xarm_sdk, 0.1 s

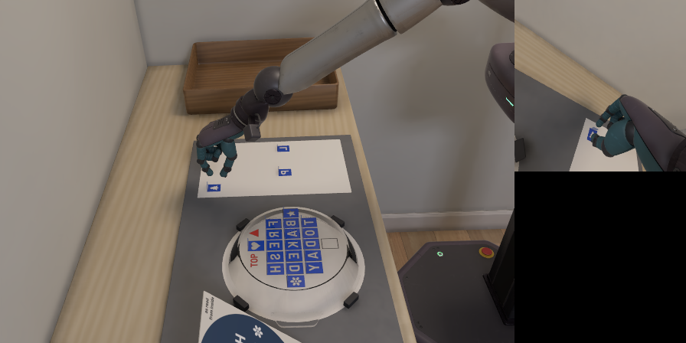R 755 122 80, 6 -1 -100, 99 -12 6, 5, tips 15 32 124, 15 61 125, 6 43 74, -10 40 66, -21 40 59. Base. Camera 636 947 750, 3 -77 -63, -100 0 -4
arm.set_servo_cartesian([754.8, 121.9, 80.3, 176.3, 0.1, 83.2])
arm.set_gripper_position(43)
arm.move_thumb(14.9, 32.3, 124.0)
arm.move_index(15.5, 61.1, 125.3)
arm.move_middle(5.9, 43.3, 73.8)
arm.move_ring(-10.0, 39.7, 66.2)
arm.move_little(-21.5, 39.5, 59.0)
base.move(0.0, 0.0, 0.0)

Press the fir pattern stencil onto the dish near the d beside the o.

arm.set_servo_cartesian([781.6, 99.3, 52.2, 176.3, 0.2, 84.0])
arm.set_gripper_position(42)
arm.move_thumb(14.9, 32.5, 124.0)
arm.move_index(15.1, 61.1, 125.1)
arm.move_middle(5.8, 43.3, 74.0)
arm.move_ring(-10.0, 39.7, 66.4)
arm.move_little(-21.2, 39.5, 59.1)
base.move(0.0, -0.1, 0.0)
